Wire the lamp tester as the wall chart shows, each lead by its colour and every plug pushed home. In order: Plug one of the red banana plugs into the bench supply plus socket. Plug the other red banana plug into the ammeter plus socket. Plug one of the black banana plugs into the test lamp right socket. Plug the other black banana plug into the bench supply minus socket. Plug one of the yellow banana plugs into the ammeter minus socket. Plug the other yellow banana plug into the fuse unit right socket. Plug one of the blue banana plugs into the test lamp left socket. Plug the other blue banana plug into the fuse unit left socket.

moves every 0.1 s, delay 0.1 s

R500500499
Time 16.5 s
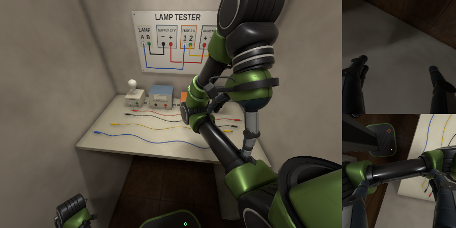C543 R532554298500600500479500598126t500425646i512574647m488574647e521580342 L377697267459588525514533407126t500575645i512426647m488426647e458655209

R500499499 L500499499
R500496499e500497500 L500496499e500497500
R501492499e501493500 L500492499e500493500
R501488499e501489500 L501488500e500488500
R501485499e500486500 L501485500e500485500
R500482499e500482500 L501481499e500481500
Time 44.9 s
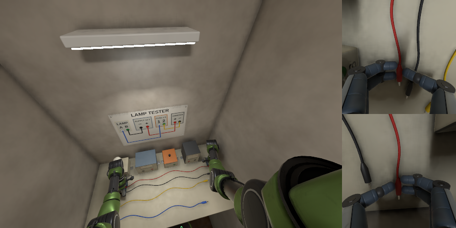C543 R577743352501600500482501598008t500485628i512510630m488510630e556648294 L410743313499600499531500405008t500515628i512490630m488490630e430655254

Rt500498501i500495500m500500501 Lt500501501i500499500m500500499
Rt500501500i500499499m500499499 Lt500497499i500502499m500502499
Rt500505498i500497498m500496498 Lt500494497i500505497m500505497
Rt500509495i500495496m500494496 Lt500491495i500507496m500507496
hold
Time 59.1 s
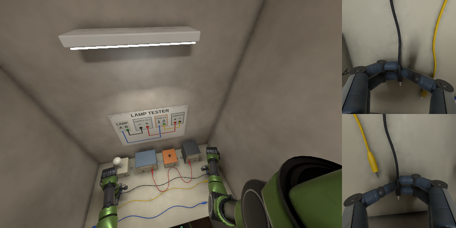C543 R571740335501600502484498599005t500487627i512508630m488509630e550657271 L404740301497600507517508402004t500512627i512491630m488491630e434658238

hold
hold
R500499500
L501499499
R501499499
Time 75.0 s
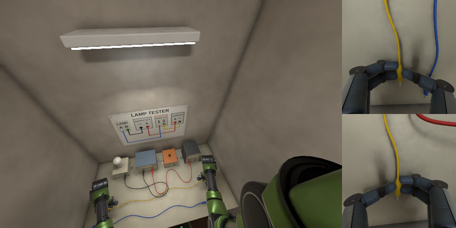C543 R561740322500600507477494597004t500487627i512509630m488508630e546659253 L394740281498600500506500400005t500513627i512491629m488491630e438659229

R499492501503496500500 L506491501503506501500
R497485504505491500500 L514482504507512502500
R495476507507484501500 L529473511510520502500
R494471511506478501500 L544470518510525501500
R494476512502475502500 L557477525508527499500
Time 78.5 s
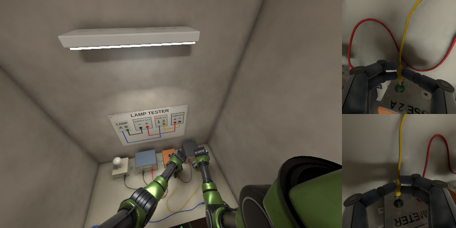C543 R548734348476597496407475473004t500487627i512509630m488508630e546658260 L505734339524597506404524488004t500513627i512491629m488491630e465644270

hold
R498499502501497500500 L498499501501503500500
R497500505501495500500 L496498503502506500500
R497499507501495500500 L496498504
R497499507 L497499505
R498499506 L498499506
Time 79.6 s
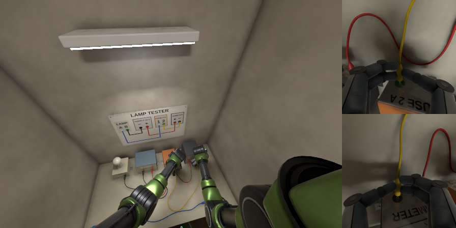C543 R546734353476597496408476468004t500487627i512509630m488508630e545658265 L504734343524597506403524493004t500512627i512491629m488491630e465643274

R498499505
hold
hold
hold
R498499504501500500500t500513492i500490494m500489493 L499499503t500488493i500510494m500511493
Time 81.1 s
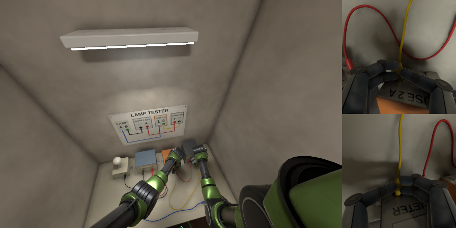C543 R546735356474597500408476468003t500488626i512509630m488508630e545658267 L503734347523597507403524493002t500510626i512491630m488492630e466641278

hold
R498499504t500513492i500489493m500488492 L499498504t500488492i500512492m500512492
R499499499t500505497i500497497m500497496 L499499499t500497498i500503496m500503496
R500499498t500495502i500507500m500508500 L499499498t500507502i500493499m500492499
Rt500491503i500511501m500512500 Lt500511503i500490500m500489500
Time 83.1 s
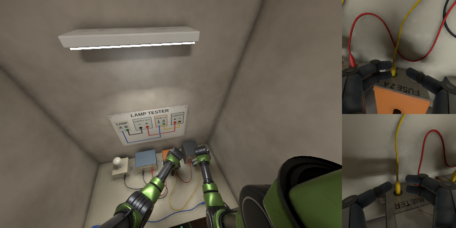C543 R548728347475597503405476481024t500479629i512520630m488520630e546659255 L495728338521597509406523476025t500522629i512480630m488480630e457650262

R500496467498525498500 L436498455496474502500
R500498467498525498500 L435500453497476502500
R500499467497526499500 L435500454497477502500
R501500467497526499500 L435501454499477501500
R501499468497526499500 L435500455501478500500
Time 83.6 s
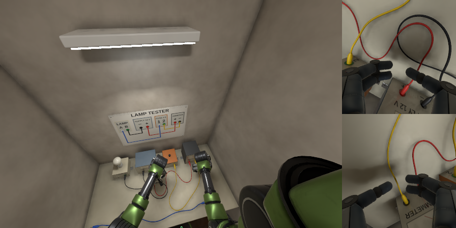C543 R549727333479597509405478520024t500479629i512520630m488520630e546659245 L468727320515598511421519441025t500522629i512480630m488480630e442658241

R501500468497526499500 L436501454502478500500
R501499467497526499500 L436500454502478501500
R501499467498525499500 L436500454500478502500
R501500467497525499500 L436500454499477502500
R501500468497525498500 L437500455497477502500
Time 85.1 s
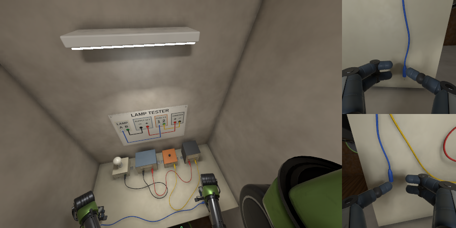C543 R550733292499599513479487597024t500479629i512520630m488520630e545652218 L386732264499600505514505401025t500522629i512480630m488480630e446658223

R501507493 L491509494
L497503498499498501500
hold
R500500499500500500500
hold
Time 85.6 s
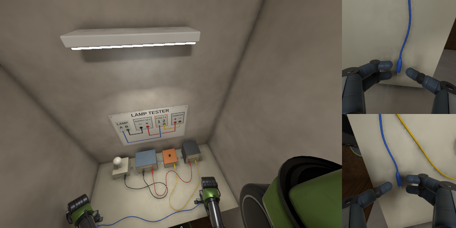C543 R551735289499599512484488598024t500479629i512520630m488520630e545652218 L382736262499600503521503402025t500522629i512480630m488480630e444659225

R500499500
hold
hold
R501500500 L501500500
R502500501 L502500500
hold
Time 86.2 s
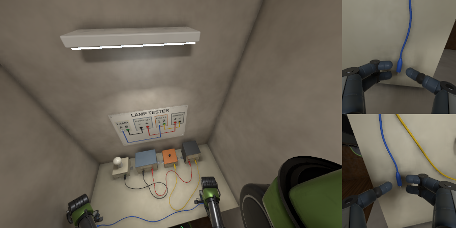C543 R551735289499599511484489598024t500479629i512520630m488520630e545652218 L382736262498600503521503402025t500522629i512480630m488480630e444659224

hold
hold
R500507499497498500500 L501505499499501500500
R501513499495496499500 L501512499498502499500
R501519500493495498500 L501517498498503499500
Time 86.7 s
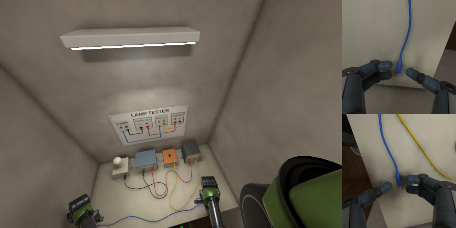C543 R551737289499600509482491598024t500479629i512520630m488520630e545653220 L382738262499600502520502402025t500522629i512480630m488480630e443659225

R501519500493495498500 L501518498498503500500
R500517500494496499500 L501515498
R500512500495496499500 L501512498499502500500
R501507499
Lt500500501
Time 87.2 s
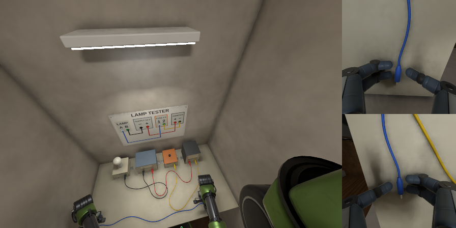C543 R551743289501600500476500597023t500480628i512520630m488520630e546655227 L383743261499600499517499401023t500520628i512480630m488480630e442659226

Rt500499502
Ri500500501
Rt500498503 Lt500502503
Rm500500501 Li500501501
hold
Rt500502503i500496501m500496501 L500504501t500498502i500504500m500504500
Rt500503501m500495500 Lt500497501i500505500m500505500
Rt500504501i500495500m500495500 Lt500497501i500505500
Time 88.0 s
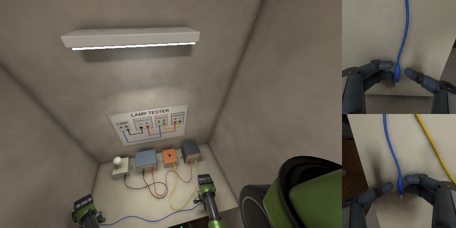C543 R551743289501600499476501597019t500481629i512518631m488517631e546655227 L383743261499600499517499401019t500518628i512483630m488483630e441659227

R500504502t500504501i500495500m500495500 Lt500497501i500505500m500505500
Ri500495500m500495500 L500504502t500497501i500505500m500505500
Rt500503501i500495500m500495500 Lt500497501i500504500m500505500
Rt500503501i500495500m500495500 Lt500497502i500504501m500505501
Rt500503501i500496500m500495500 Lt500497502i500504501m500504501
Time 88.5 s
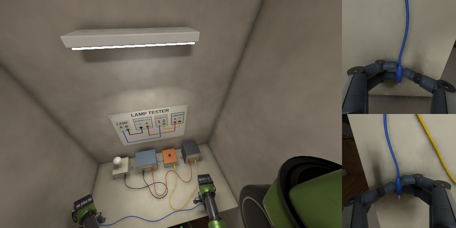C543 R551743289501600500476501597008t500486628i512511630m488511630e546655227 L382743261499600499516499401008t500514628i512489630m488489630e441659227

Rt500498501i500496500m500501500 Lt500502501i500504500m500499500
Rt500502499i500498499m500498498 Lt500503501i500502500m500499500
Rt500506497i500496497m500495497 Lt500497499i500503498m500504498
Rt500510495i500494496m500492496 Lt500493497i500505497m500507497
Rt500509496i500495497m500493497 Lt500489495i500507496m500509496
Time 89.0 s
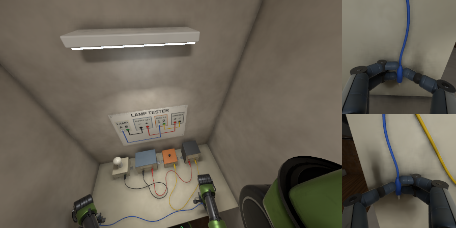C543 R551743289501600500476501597005t500487627i512509629m488509629e546655227 L382743261499600499516499401005t500514627i512492630m488491630e441659226

Lt500491496
Ri500494497
R500499499 L501499499
R500495498 L501495499
R500491498501500501500 L501490499
R500488499503500501500 L500487499
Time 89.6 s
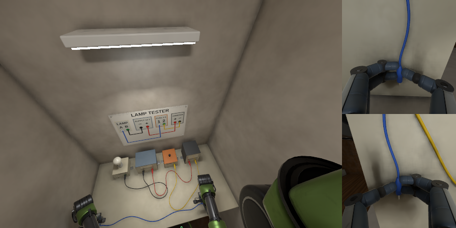C543 R551742289501600500476500597005t500488627i512509629m488510630e546655225 L383743261499600499516500401004t500513627i512492630m488491630e442659225

R501491499 L500490499
R501495499
hold
hold
hold
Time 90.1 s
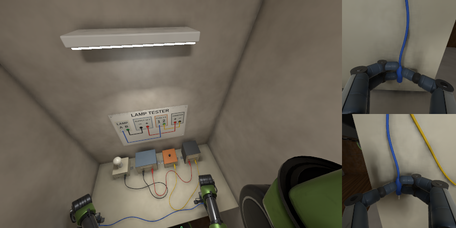C543 R551740289501600503476498597005t500488627i512509629m488510630e546654223 L383740261499600499516500401004t500513627i512492630m488491630e443659225

hold
R500500499
R500501498
hold
R500501499
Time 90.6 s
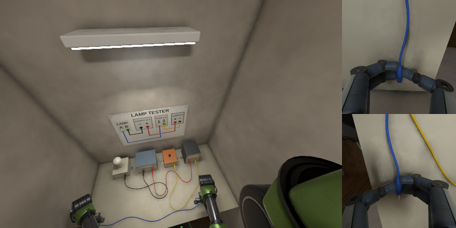C543 R551740288501600503476498597005t500488627i512509629m488510630e546654223 L383740261499600499516500401004t500513627i512492630m488491630e443659225

hold
hold
R495491503504495500500 L503488507501506500500
R489480507507488500500 L506477515502512499500
R480471513511479500500 L509469525503521499500
R473470518511473500500 L511471530503528498500
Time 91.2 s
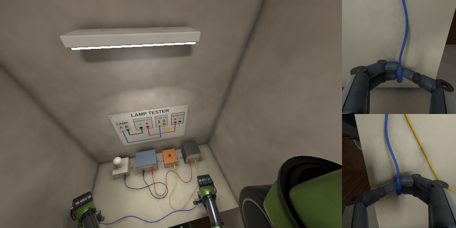C543 R546733292500599511460490591005t500488627i512509629m488510630e550653220 L385732267500600502500502400004t500513627i512492630m488491630e444658224

R465478524508468500500 L511481533504533498500
R461488528504466499500 L511491533504534497500
R459496530501465497500 L510498533504534497500
R458500531500465496500 L510499533504534497500
R458500531499465495500 L509500532504534497500
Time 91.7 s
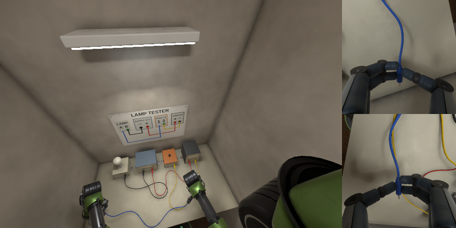C543 R531729303497599515423488563005t500488627i512509629m488510630e557655230 L389729280506600505455507411004t500513627i512492630m488491630e442658223

R457500530498465495500 L509500531505534497500
R457499530496465493500 L510500531505534498500
R456499531495466492500 L510499531505534498500
R454499533493468490500 L511499532505534498500
R452500535492469489500 L510501533505533497500
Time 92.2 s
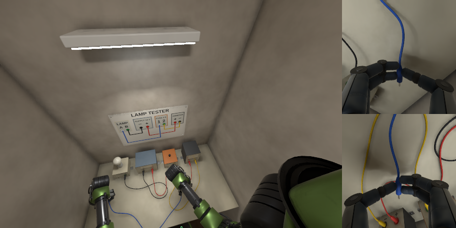C543 R512729317502600508401500515005t500488627i512509629m488509630e548659250 L393729295513599506417514446004t500513627i512492630m488491630e440659225

R451506539493470491500 L510506540505532497500
R454511542495471494500 L508512548504529498500
R463514539498477497500 L506514546504523498500
R474514531499484499500 L504513537503515499500
R486510519500492500500 L503508522502508499500
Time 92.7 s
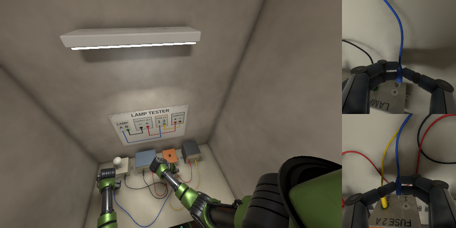C543 R494734334510599502403510476005t500488627i512509629m488509630e530655269 L397733313519598505403519484004t500513627i512492630m488491630e437658234

L502504511
R499500502501499501500
L501499500
R501500499
hold
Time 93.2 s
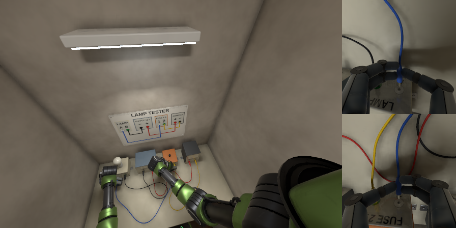C543 R492735337509600503404510473005t500488627i512509629m488509630e527655271 L397735316519598505403520487004t500513627i512492630m488491630e435658237

hold
R500499503 L500499503500501501500
R500498505 L500498505501502501500
R499498507 L499498507
R499499507 L499499506
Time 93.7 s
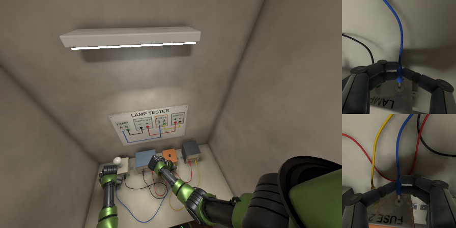C543 R492735338509600503404510473005t500488627i512509629m488509630e527654272 L397734318519598506402519489004t500513627i512492630m488491630e435658238

R499499507 L499499506
R500499506 L499499506
R500499506 L499498506
R499498506 L499498507
R499498507 L499498507
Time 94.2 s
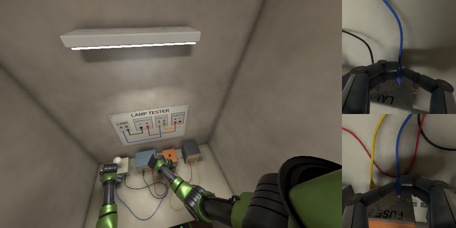C543 R491735341509600503404510473005t500488627i512509630m488510630e525654275 L396734320519598505403519489004t500513627i512492630m488491630e434658241

R499499507 L499498508
R499499506
hold
R500499503501500500500
hold
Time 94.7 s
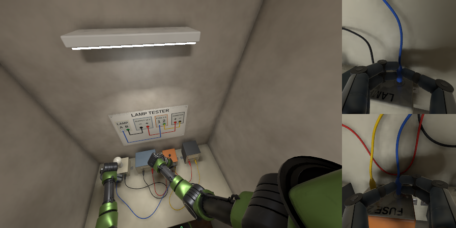C543 R491734343509600503404510473005t500488627i512509630m488510630e524653276 L396734322519598505403519489004t500513627i512492630m488491630e433658242

hold
R499499503t500510494i500492496m500491495 L500499504t500490494i500508496m500509495
R499499504t500515490i500488493m500487492 L500499505t500485490i500512493m500513492
R499499506i500487493m500486492 L499498507t500484489i500513492m500514491
R499499508501500500500t500515490 L499498509
R498498510 L498497510
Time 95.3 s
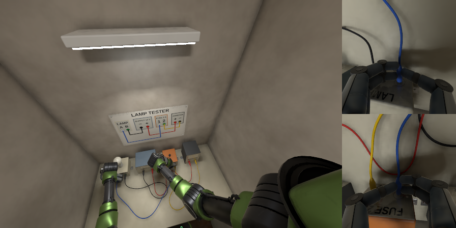C543 R491735343510599503404510473004t500489627i512509630m488509630e524653277 L396734323519598505403519489003t500511627i512492630m488491630e433658244

R497498512 L498497512502500500500
R497498513502500501500i500486492 L498497513
R497499513 L497497514502500501500
L498498512
hold
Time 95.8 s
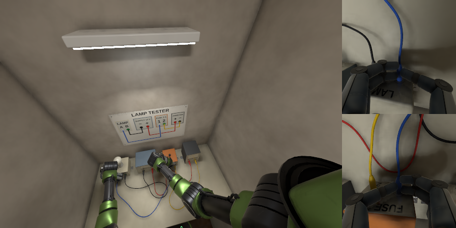C543 R490735345510599505404511473003t500489626i512510630m488509630e523652279 L396734325519598506403520489002t500510626i512492630m488491630e433657245

hold
R499499505500500500500i500486492 L500499504t500486491
R501499500t500509494i500492495m500491494 L501499500500500500500t500492495i500508495m500508495
R501500499t500498500i500502499m500502498 L501499499t500502500i500497498m500497498
Rt500491503i500509500m500510500 Lt500510503i500489500m500489500
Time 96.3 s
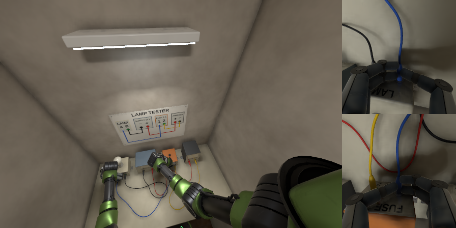C543 R491735344510599505404511473005t500489626i512511630m488510630e524653277 L396734323519598507403519489003t500511626i512491630m488491630e433658243

Rt500489503i500510500m500510500 Lt500511504i500488501m500488501
Rt500490503i500509501m500509501 Lt500510504
Rt500496501i500504501m500506501 L501499497t500504501i500496501m500496501
Rm500504500 Lm500499500
R501499498t500501500m500501500 Lt500499500
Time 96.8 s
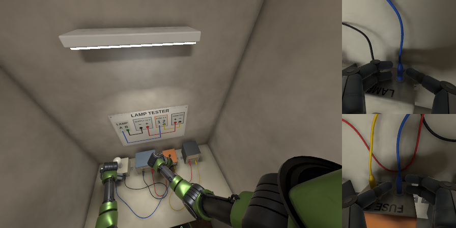C543 R491735343510599505404511473026t500478630i512520631m488521631e524653276 L396734323519598506403519489025t500522630i512480631m488480631e433658242

Rm500499500 Lt500499500
R501497499m500498500 L500497499
R500494498 L500494498
R500489495 L500489495
R501485491 L500485491
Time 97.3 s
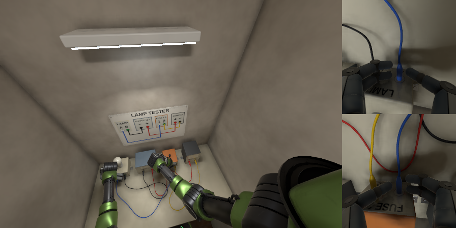C543 R490733343510599505404511473025t500479630i512521631m488520630e525653275 L396733322519598507402519489024t500521630i512480631m488480630e434658241

R503483483501499501500 L502483483
R506482474502498502500 L505482474
R509480461502497503500 L509479463
R512476452503496503500 L511476454
R513473446503495504500 L512473447
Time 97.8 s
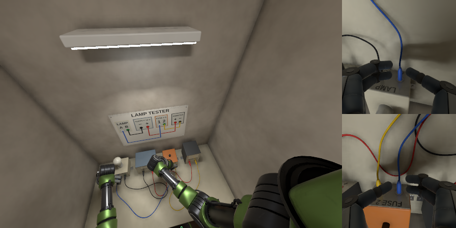C543 R493724330507599508405509470025t500479630i512521631m488520630e535657262 L398724310518598507402519489024t500521630i512480631m488480630e439659229

R513473445503495504500 L512473447
R511477453502496503500 L511477455
R509483465502497502500 L508483466
R505490480 L505490481
R502495491500499501500
